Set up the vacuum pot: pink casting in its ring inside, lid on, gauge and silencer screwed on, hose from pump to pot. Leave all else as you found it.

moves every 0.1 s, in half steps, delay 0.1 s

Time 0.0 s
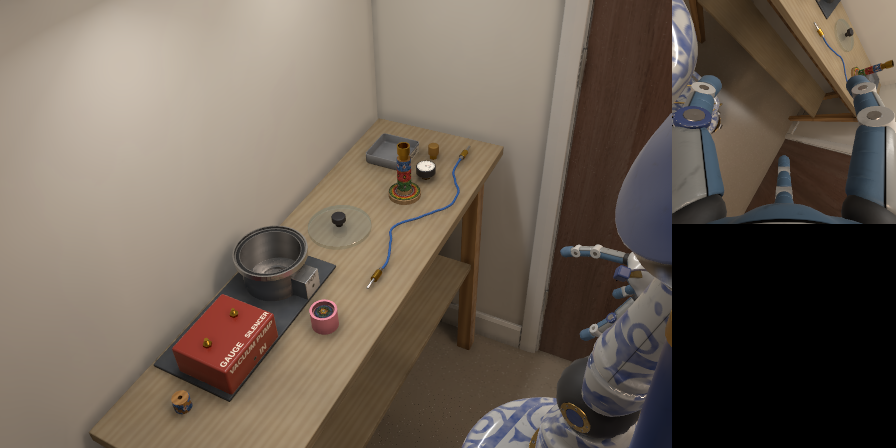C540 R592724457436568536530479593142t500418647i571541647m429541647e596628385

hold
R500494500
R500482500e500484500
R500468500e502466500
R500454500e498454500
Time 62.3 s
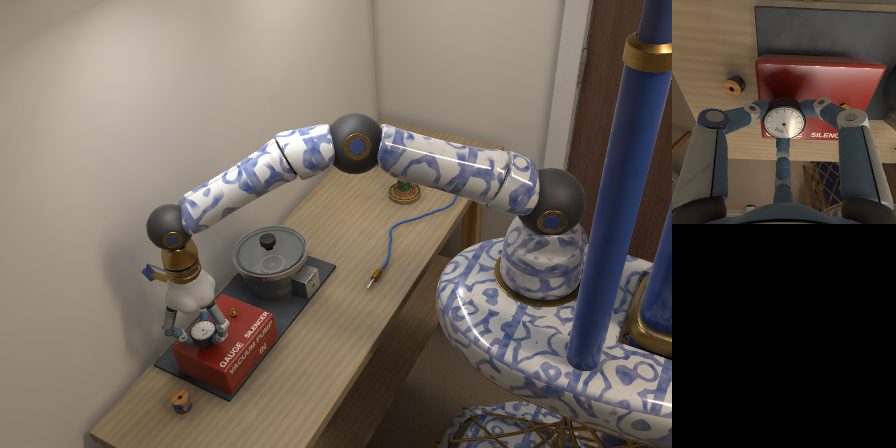C540 R419739460500600500584500554042t500472646i525514646m473514646e495655481

R502498502500494500500t500505498i494497498m506497498
R502498502500488500500t500499500i501500500m500501500
R502498502500480500500t500499500i501500500m499501500
R500498502500458500500t500499500i502501500
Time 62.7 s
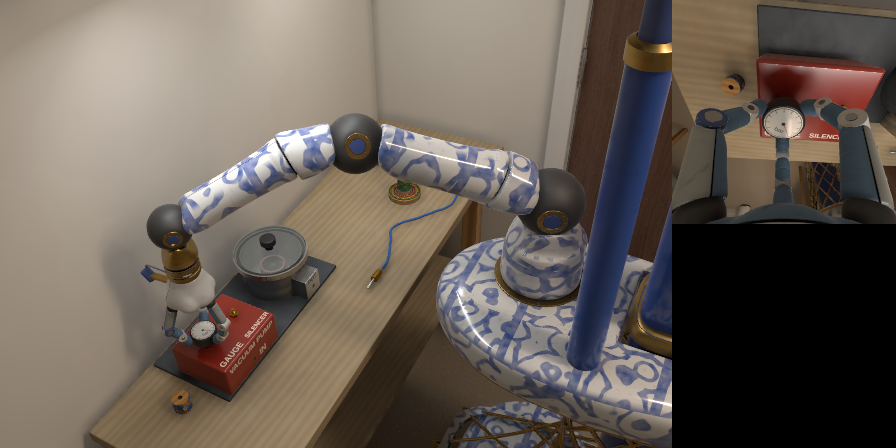C540 R419739461500600500581500559046t500469647i526514646m471514646e495655481

R500498500500436500500t500499500i502501500m499502500
R502500500500414500500t500497500i503502500m497502500
R502500500500398500500t500497499m497502500
R500500500500390502500t500497499i502501500m499501500e496512520
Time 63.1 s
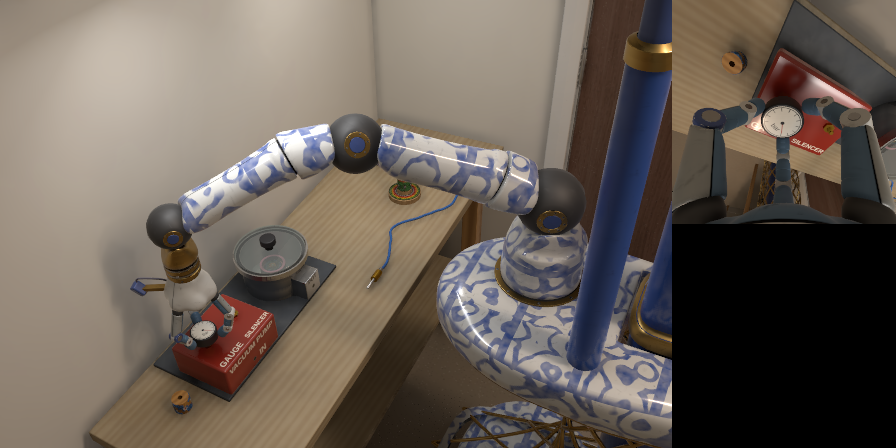C540 R419738461500600500551500586050t500467647i528515646m469516646e495656482

R500498500500388502500t500498500m501500500
R500498500500388500500i501501500m501500500
R500500500500388500500i501501500m501501500
R500500500500388500500
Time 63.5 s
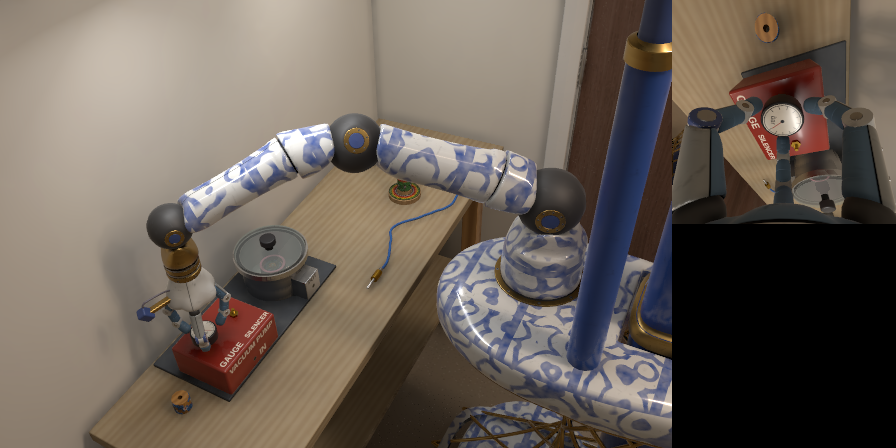C540 R419738461500600500465500594055t500464647i530517646m469517646e495658485

R502500500500388500500
R500500500500388500500e499516514
R500500500498388500500
R500500502498388502500
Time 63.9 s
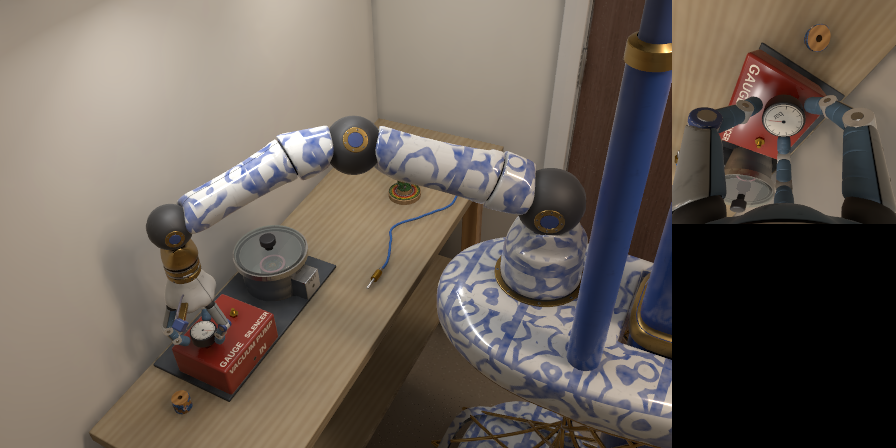C540 R419738460500600500408500540055t500464647i530517646m469518646e494660487

R500498500500388502500
R500500500500388502500
R500500500500388500500
R500500500500388500500e497516508
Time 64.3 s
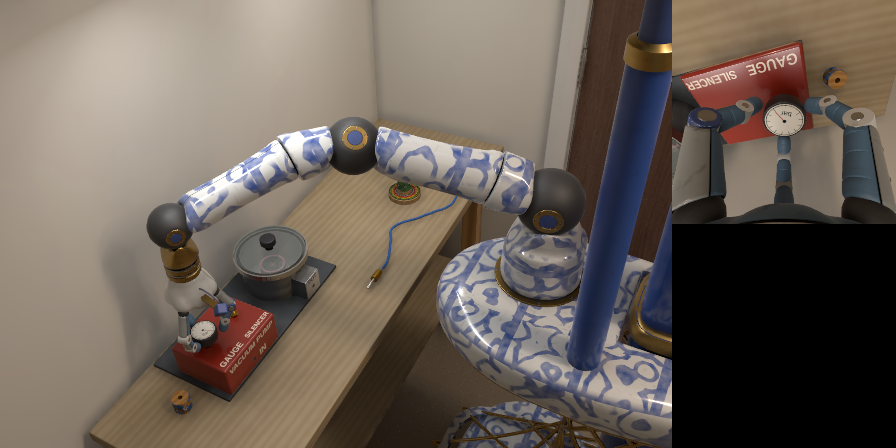C540 R419739461500600500408500462055t500464647i530517646m469518646e494662490

R500498500500388502500
R500500500500388502500
R502500500500388502500
R500498498500388500500e499516506
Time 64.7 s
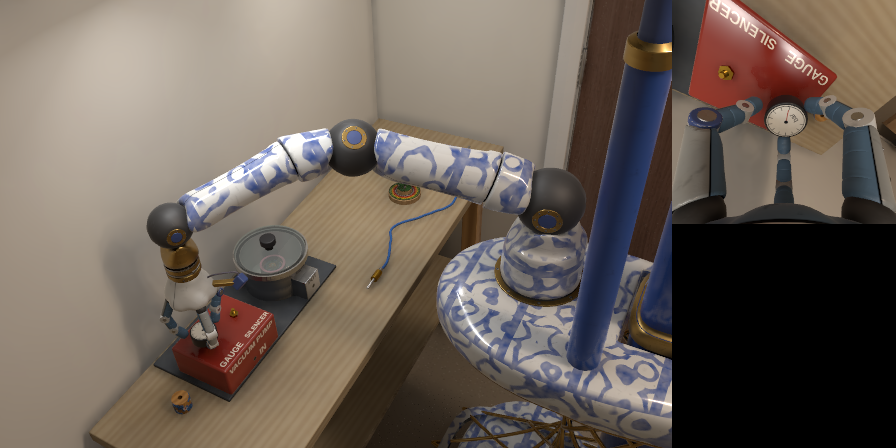C540 R419738461500600500463500407055t500464647i530517646m469518646e494664491

R500498500502388500500
R500500502502388502500
R502500500500396502500
R502500500500434500500
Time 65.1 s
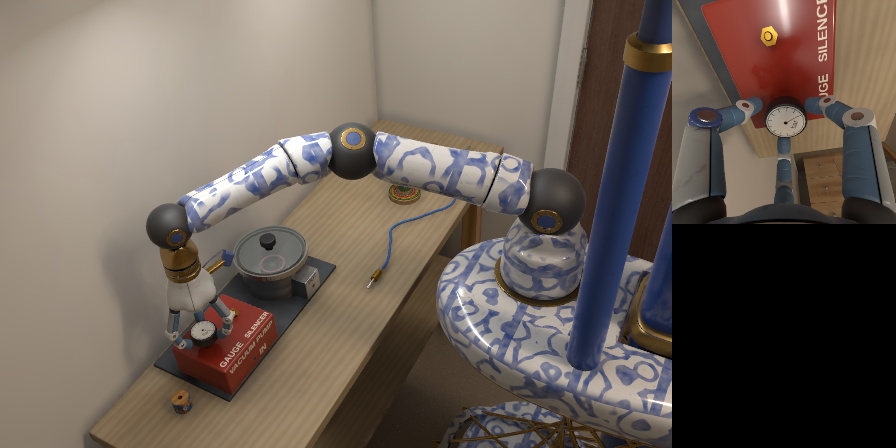C540 R419738461500600500541500409055t500464647i530517646m469518646e493667492

R500500500500474500500
hold
hold
Rt500503500i498499500m502499500
Rt500505500i496498500m504498500
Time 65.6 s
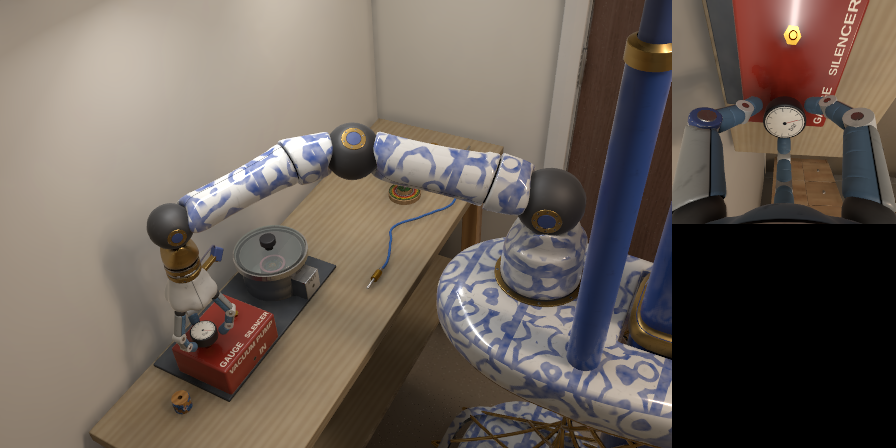C540 R419738461500600500559500419055t500464647i530517646m469518646e493667493

Rt500505500
Rt500505500i497498500m504498500
Rt500505500i497498500m499500500
Rt500502500i501501500m499500500
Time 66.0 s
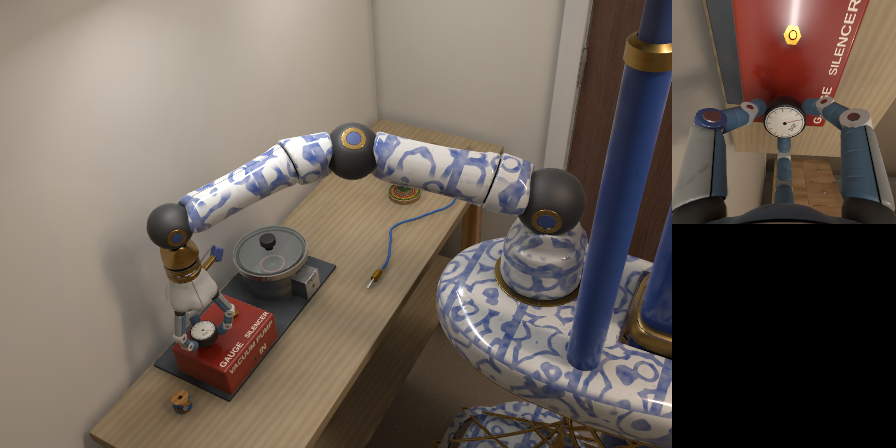C540 R419738461500600500558500419047t500469647i527516646m472516647e493667493

Rt500506498i492496498m509495497
Rt500513495i483490493m518489493
R500500500500502500500t500518492i477486489m524486489
R500498500500516500500
R500498500500534500500
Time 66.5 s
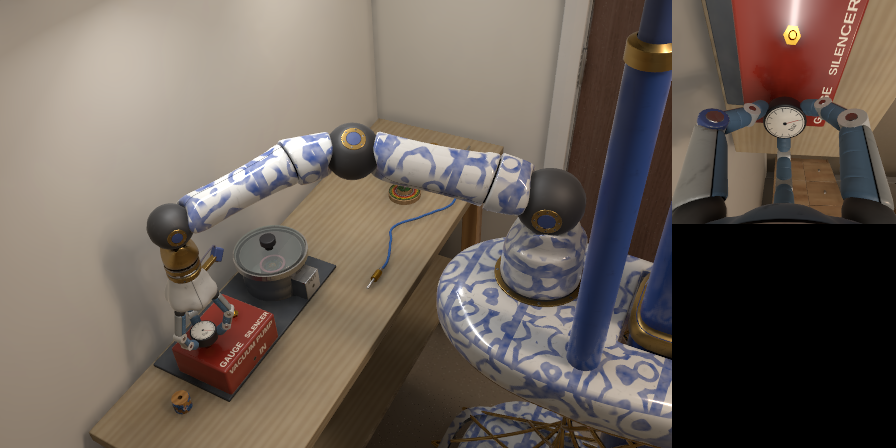C540 R419739461500600500557500418043t500472646i526514646m474515646e493667493

R500498500500560500500m522487490e500500500
R500498500500584500500i477488489
R500498500500602498500
R500498500500612498500
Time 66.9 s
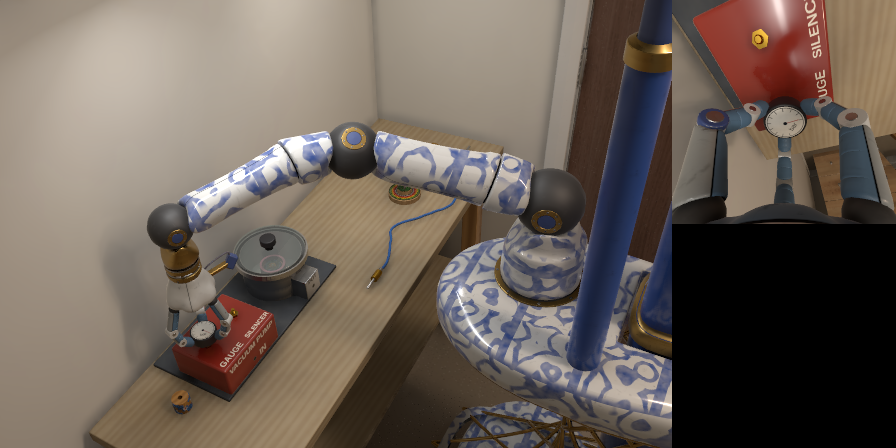C540 R419739461500600500522500402042t500472646i526514646m474516646e493666493

R500498500500616500500e500490496
R500498500500616500500
R498498500500616498500
R498498500500618498500
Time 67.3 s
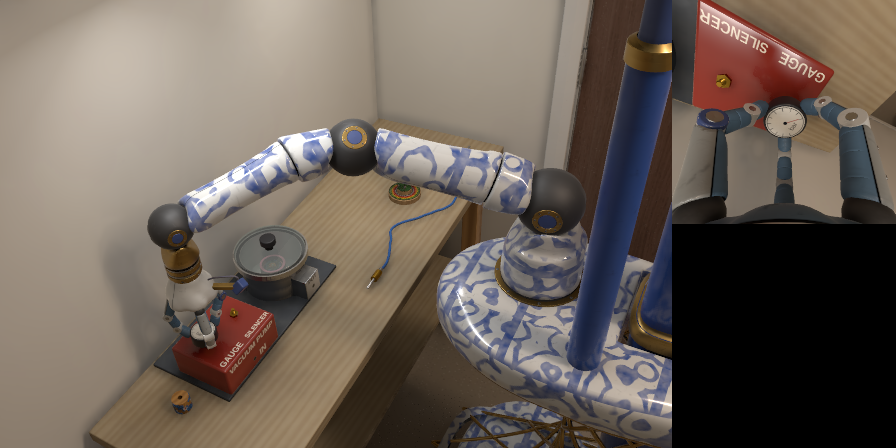C540 R419739461500600500444500417042t500472646i527514646m475516646e494664491

R498498502500618500500i476490489m520486490e501492494
R498498502500616500500
R498498502500616500500
R498498502500616500500
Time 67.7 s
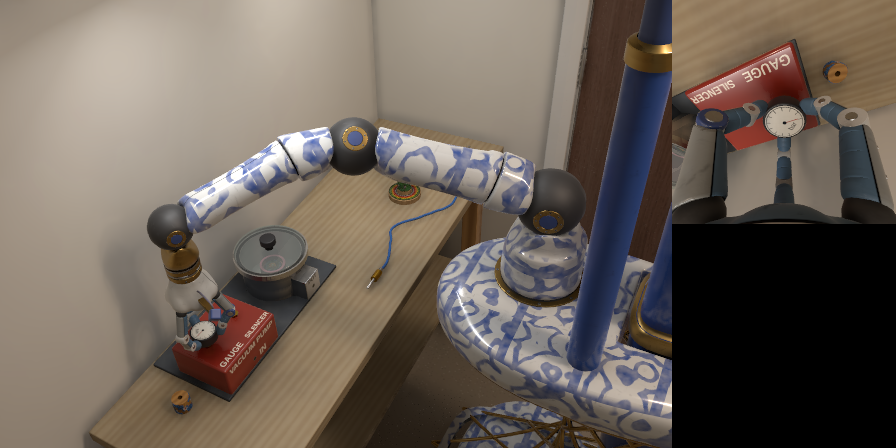C540 R419739460500600500400500496043t500471646i527513646m475515646e494662489

R498498502500618498500
R498498504500618498500e503492490
R500498504500616500500
R500498504500616500500
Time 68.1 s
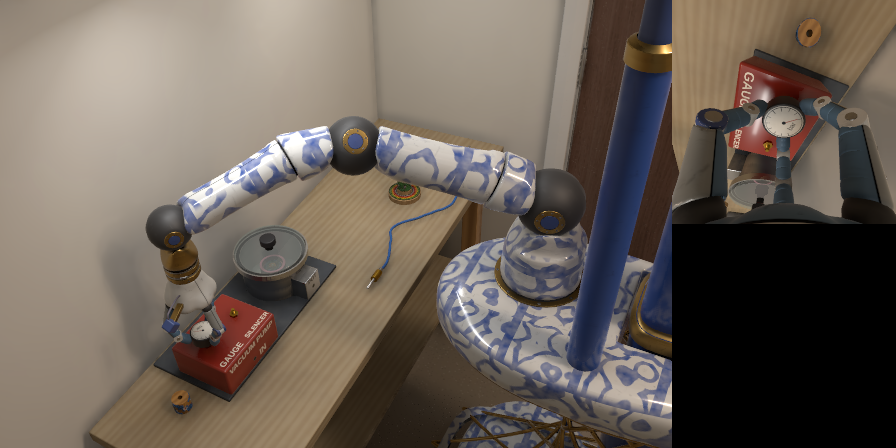C540 R419739460501600500423500564042t500471646i526513646m474514646e494660486

R500498504500618500500e499492492
R500496502500614500500
R500496504500596500500
R500498502500576500500
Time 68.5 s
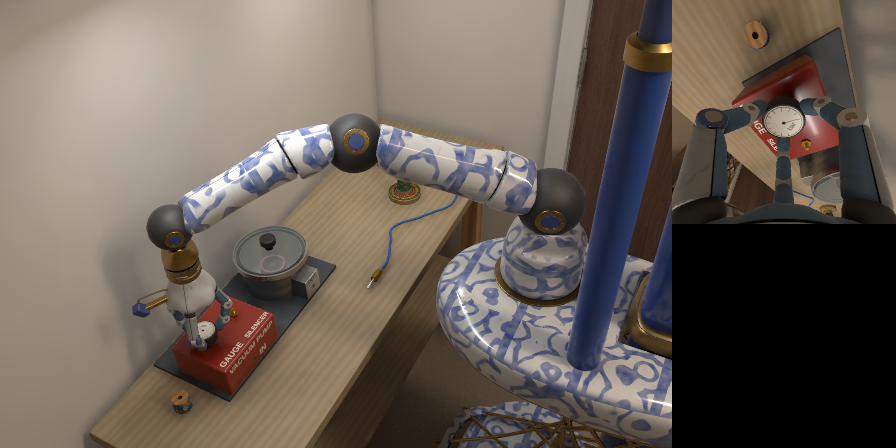C540 R419739460500600500503500600042t500471646i526513646m474514646e495658485

R500496504500566500500t500519493i476492490m520487491
R500496504500562500500
R498498504500548500500
R500498504500532500500i475495490m518484491
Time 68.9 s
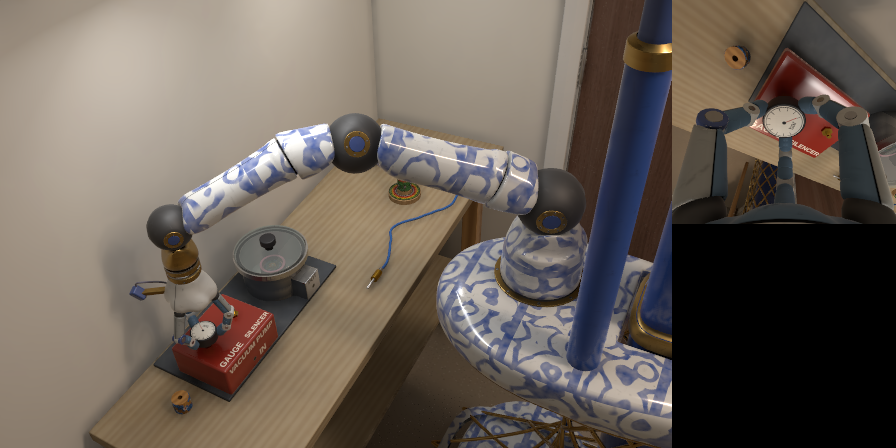C540 R419739460500600500543500590042t500471646i527511646m476517646e495656483

R502498500500488500500i474497490m516480490
Ri473499490m515478490
hold
hold
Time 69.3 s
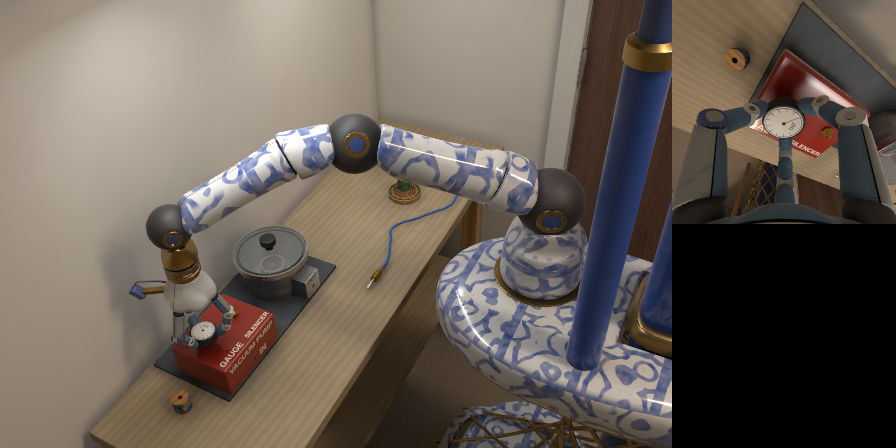C540 R419739460500600500545500589042t500472646i526511646m474517646e495656482

hold
R502498500
Rt501518493i474498490m518479490
hold
Rt501518493i474499490m518478489
Rt501512496i484496494m514488494
Rt500503499i496500499m503496499
Rt500499500i501500500m499500500
Rt500499500i501501500m499500500
Rt500499500i501501500m498501500
Rt500498500i501502500m498501500
Rt500496500i502503500m497502500
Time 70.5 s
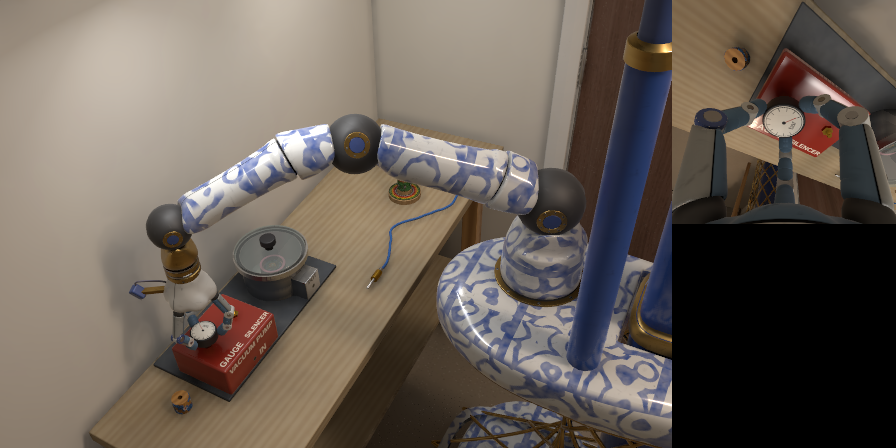C540 R419738460500600500545500589048t500469647i529512646m472519647e495656482

R500500500m498501500
Rm499500500
Rt500499500i501502500m499499500
R502494502t500499500i501503500
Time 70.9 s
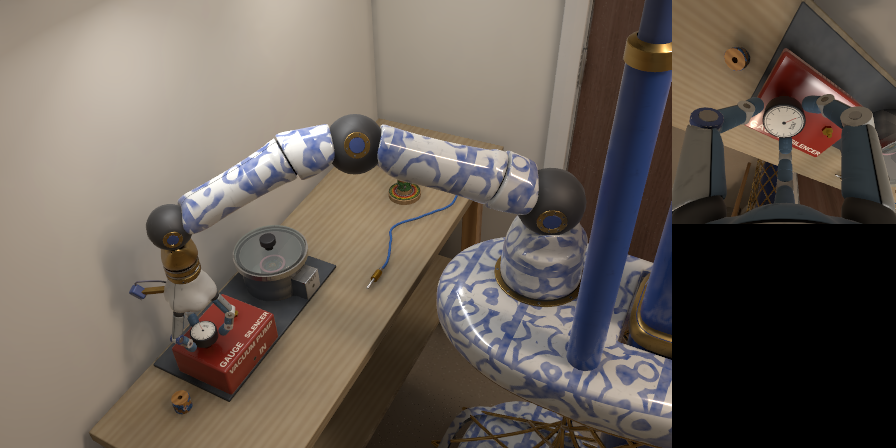C540 R419739460500600500545500589054t500465647i530514646m470520647e495656482

R505480507m499499500
R514462516
R527446535i500501500
R541438552502498502500
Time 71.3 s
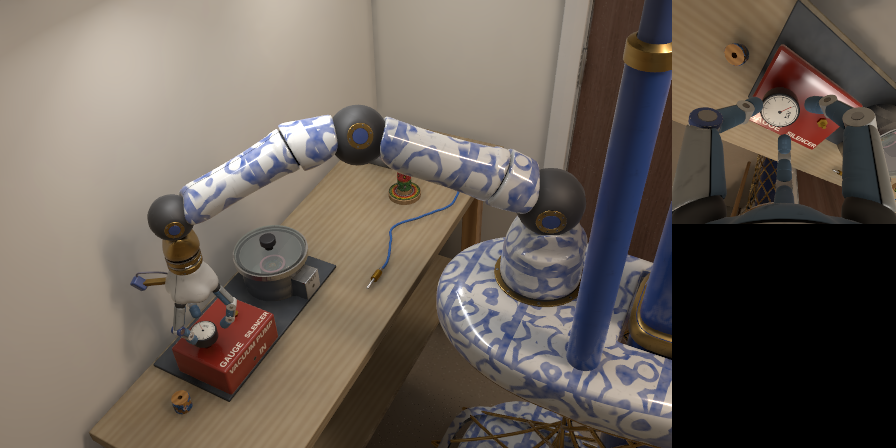C540 R421733462500600500545500589055t500464647i531517646m469518647e496653483

R553440570505494507500
R562446579507490509500
R566454585511486511500e580416548
R567462587515482514500e584422541
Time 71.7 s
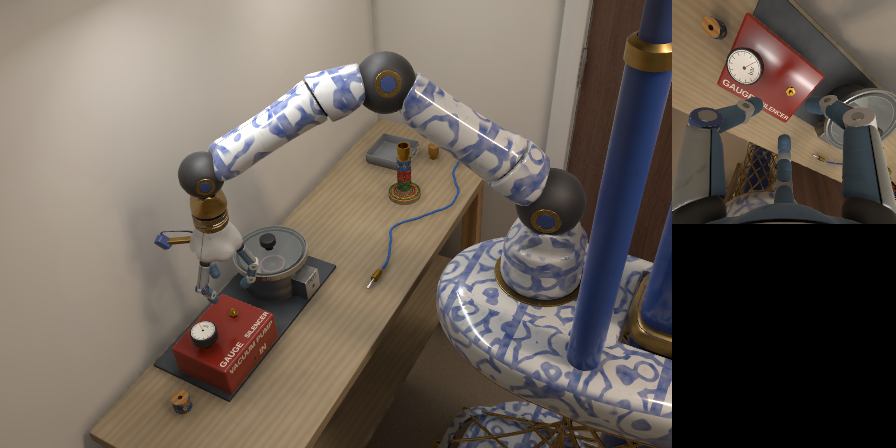C540 R430723475495600503541499591055t500464647i531517646m469518647e508635493

R567470589516476516500
R569478589519472514500
R571484592521470514500
R571488592523470514500
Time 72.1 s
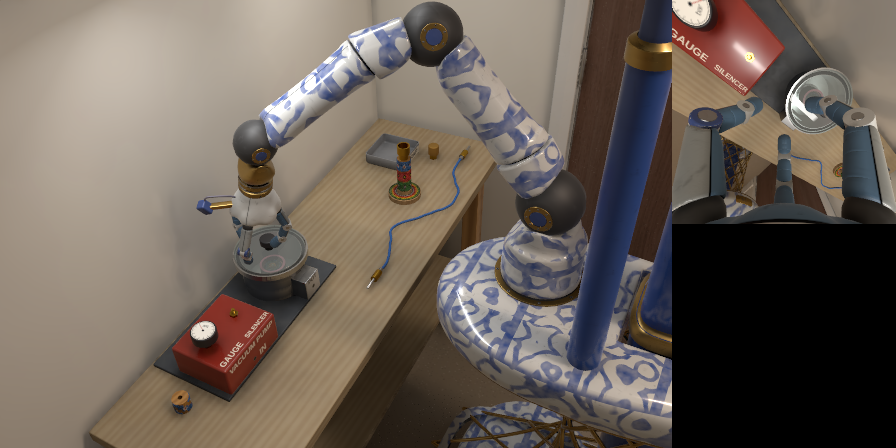C540 R446716496481597514524491597055t500464647i531517646m469518647e527620499

R571490592523470512500
R569492591523470510500e577466494
R569494591521470508500
R569496593522472504500
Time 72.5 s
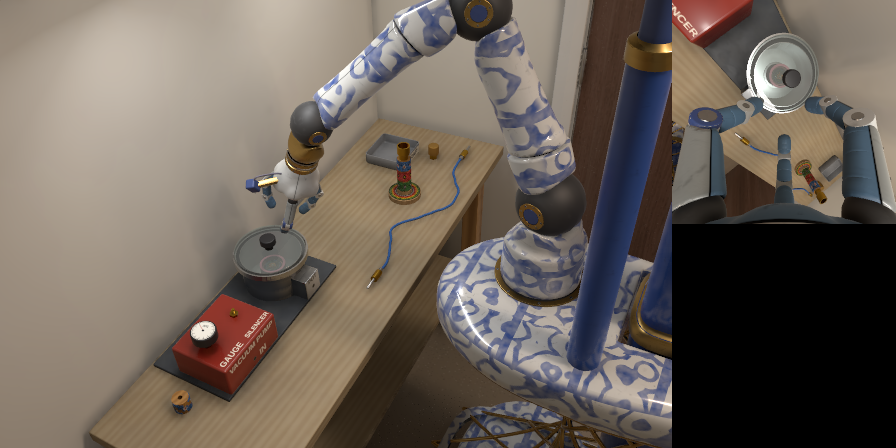C540 R460714515468592523504477597055t500464647i531517646m469518647e544610498

R569498593518472500500
R567498593517472496500
R569498593515470493500
R569498593513470491500e547500531
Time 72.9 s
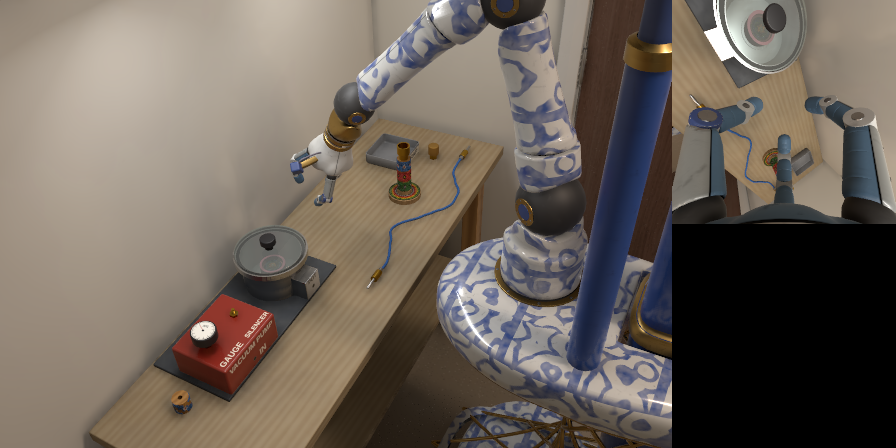C540 R474713534463589527484465592055t500464647i531517646m469518647e556607497

R569498593513472491500e550506541
R569500595513472491500
R569502595513472489500
R569502595513470489500
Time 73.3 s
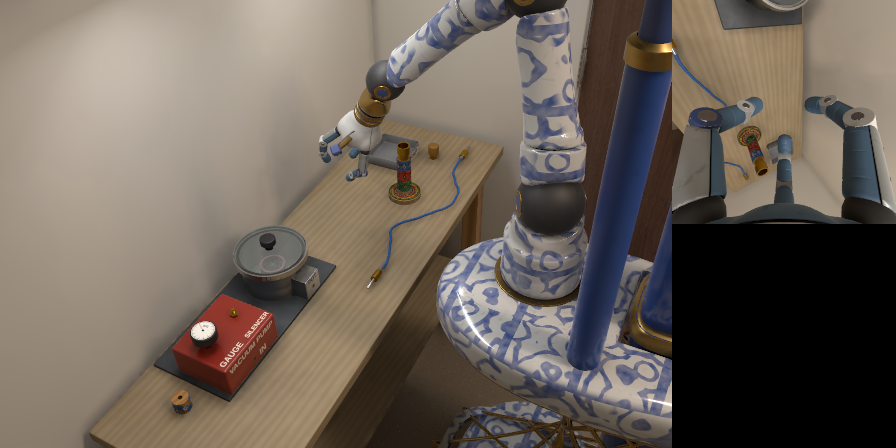C540 R488713554463589527463459583055t500464647i531517646m469518647e567607505

R569502593511470489500
R569504593509470487500
R567508593506470482500
R567512595502470478500e551554572
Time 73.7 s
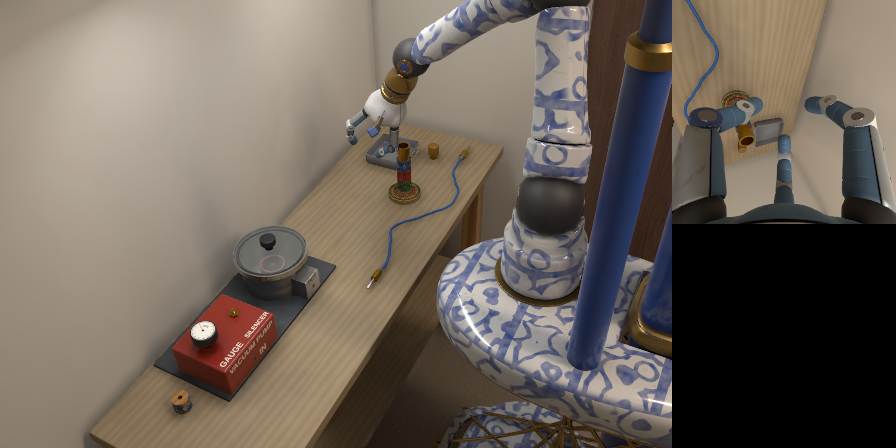C540 R502714573465590525442458570055t500464647i531517646m469518647e579613516

R565516595498470476500e541560573
R565522593497470474500e525564571
R563528591495470473500
R561536589492470475500
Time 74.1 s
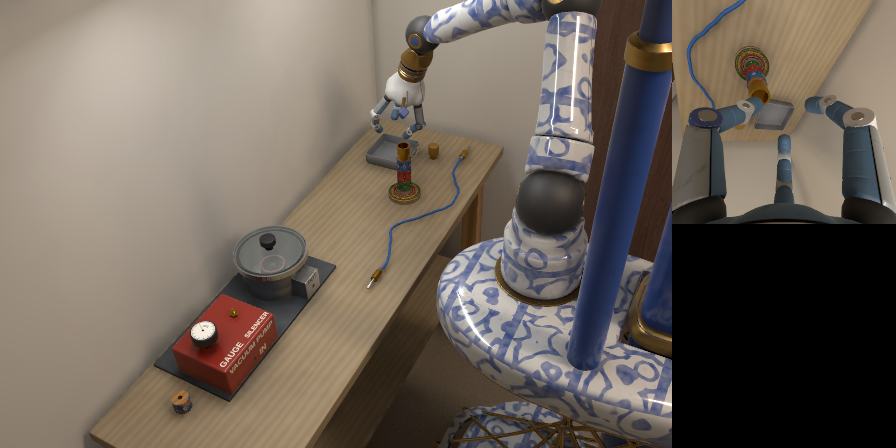C540 R517718592477596517422471556055t500464647i531517646m469518647e588625531

R560544586492472475500
R556554584492474477500
R552562580492478479500
R549570575492482481500e468588553
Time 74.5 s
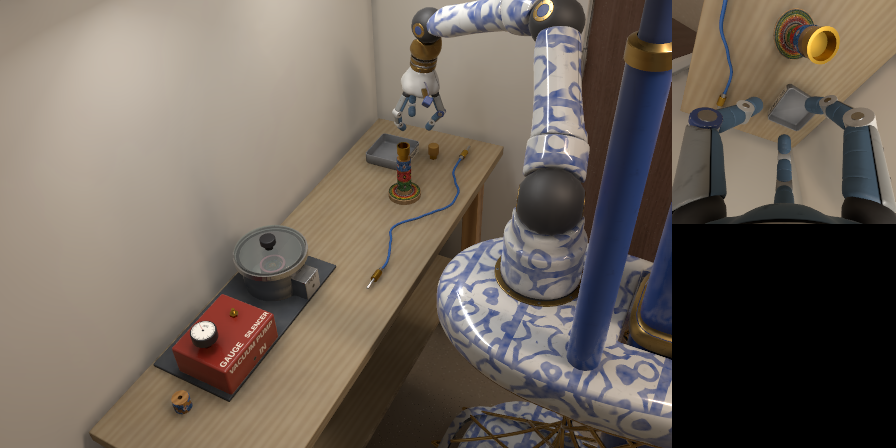C540 R530728610490599506409488540055t500464647i531517646m469518647e587640544

R545574567493486485500e469590549
R540576558495490489500
R531570547499494492500
R520558536
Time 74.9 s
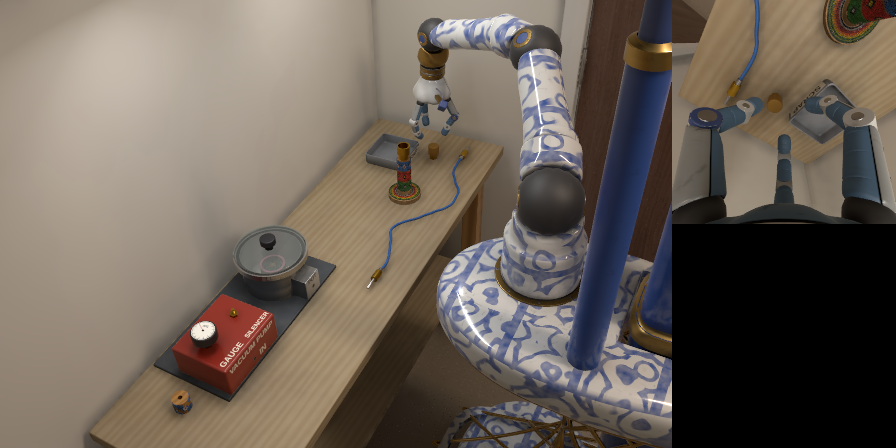C540 R540743623499600499405499532055t500464647i531517646m469518647e581659554

R510542521
R503526510
R502512504
R500506502
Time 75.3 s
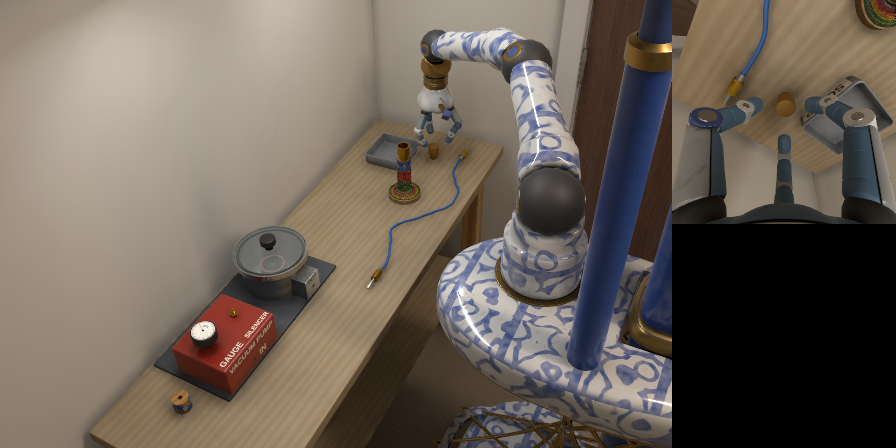C540 R542751626500600500405500531055t500464647i531517646m469518647e578667557

R500502502
hold
hold
R498512500t500501500m501499500
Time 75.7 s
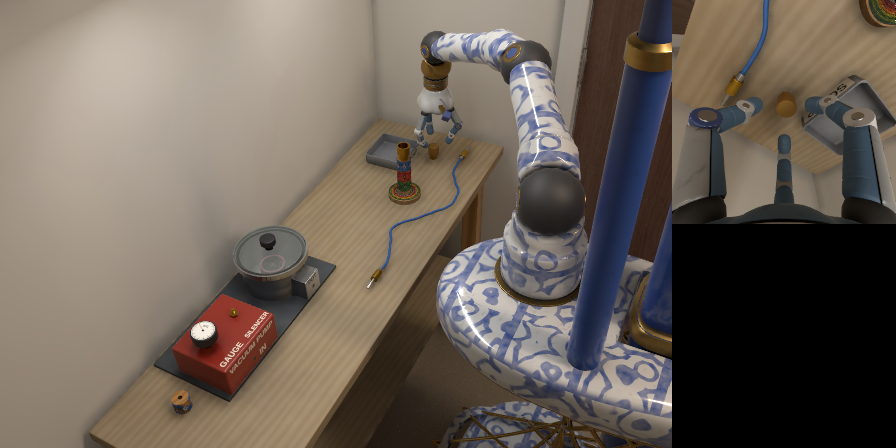C540 R542752627500600500405500531055t500464647i531517646m469518647e578668557

R496524500t500505500i496498500m504497500
R496530500
R498528500t500505500m504497500
R498522500t500504500i496498500m504498500
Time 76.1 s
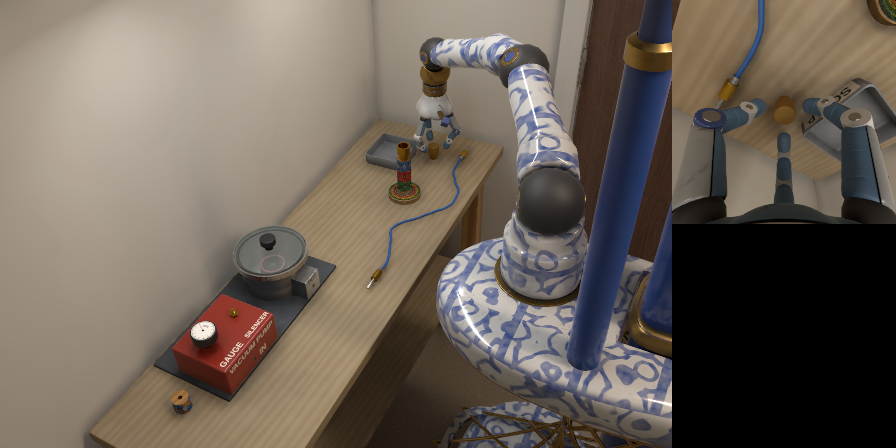C540 R542757627500600500405500531048t500469647i528516646m472516647e578670558

R498514500t500501500i499500500m501499500
R500508500t500506498i493496498m507496497
Rt500501500i499499500m501499500
Rt500504499i496497499m505497499
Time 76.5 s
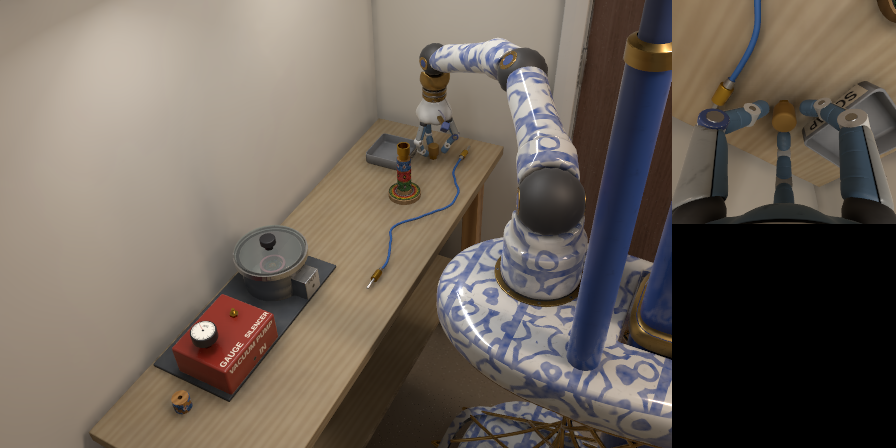C540 R541760627500600500405500531037t500474646i524514645m477513645e577672558

Rt500498501i501501501m498501501
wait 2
Rt500504501i497498501m503498501
Rt500505500m503498500
Rt500505500i496498500m504498500
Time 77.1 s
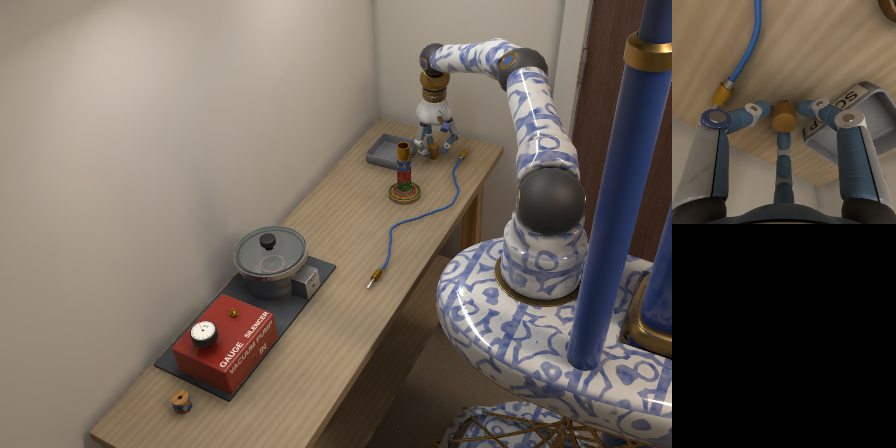C540 R541760627500600500405500531038t500473647i523514646m477513646e577672558

Rt500506500i495497500m505498500
Rt500505500i495497500m504498500
Rt500505500m504498500
Rt500500499i500500499m504497500
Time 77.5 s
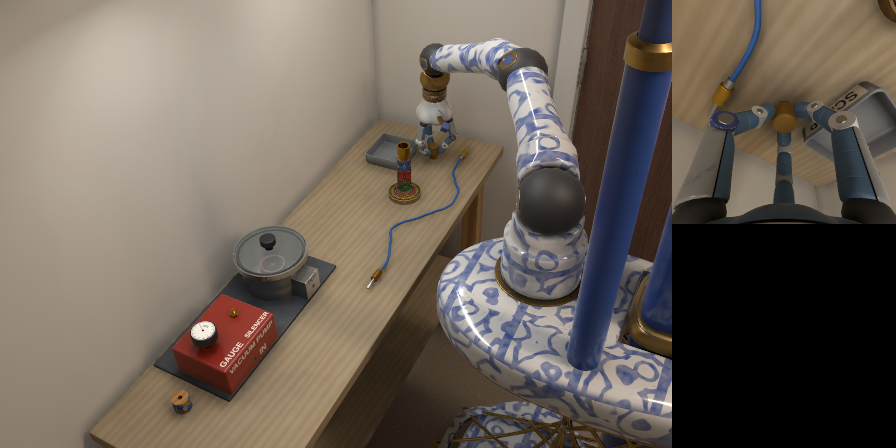C540 R541760627500600500405500531025t500480647i518511647m482510647e577672558

Rt500502499i498498499m501500500
Rt500508496i490494495m508496496
Rt500514494i483490492m513493492
R498490498m514492492
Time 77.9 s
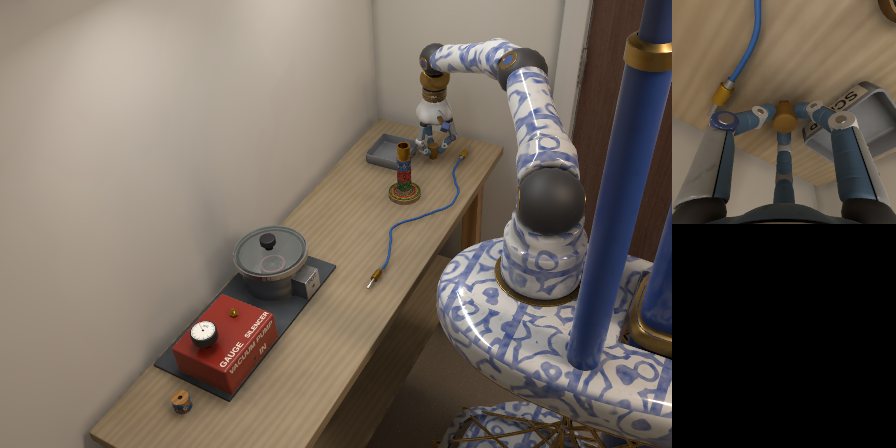C540 R541760627500600500405500531023t500481646i518511647m484510646e577672558

R495472493i484490492
R488448483500498500500
R479426470500494500500e516444486
R470410459500488500500t500513494i484489491m514492492e514436483
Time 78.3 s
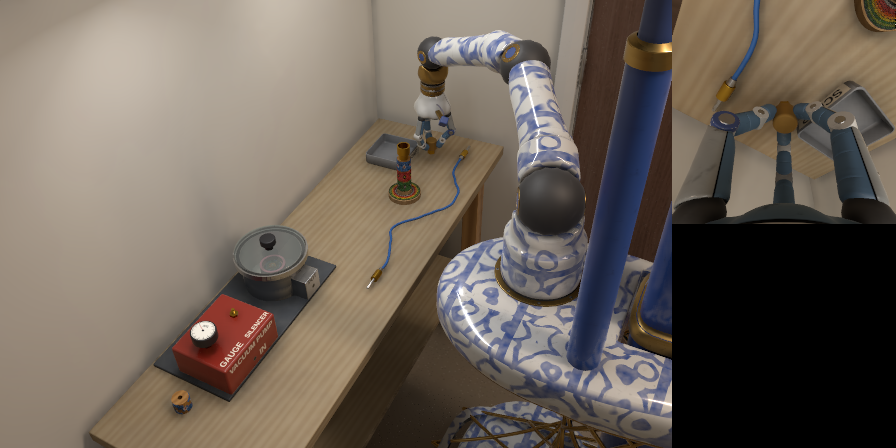C540 R539753624500600500405500530022t500482646i517511647m484509646e578667557

R463404450498480500500t500514494i482488490m516491491
R458404443498472500500t500516493i480487489m518490490
R454408439498462500500t500517492i479487488m519489489
R449416432500452500500
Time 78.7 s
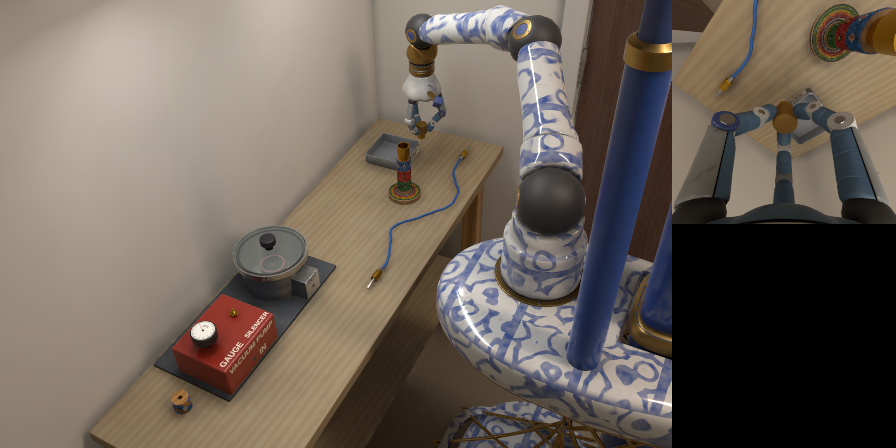C540 R532733614500600501401500515021t500482646i517510647m484509646e580653552

R443426426498446500500e501450474
R440436419498442500500e500460476
R436450415498440502500
R433462411498438502500
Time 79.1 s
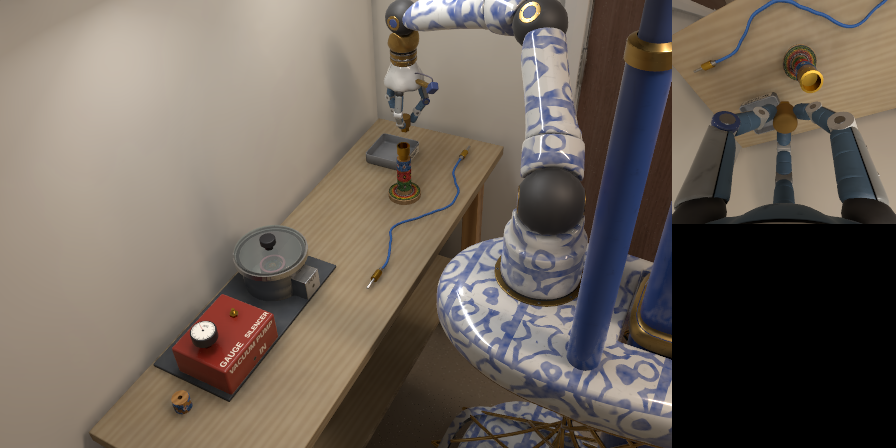C540 R520719599501600501403501476021t500482646i517511647m484509646e580641546

R429472408498438500500
R429482406498438500500e481484490
R429488404500438500500e478492496
R429494404500440502500
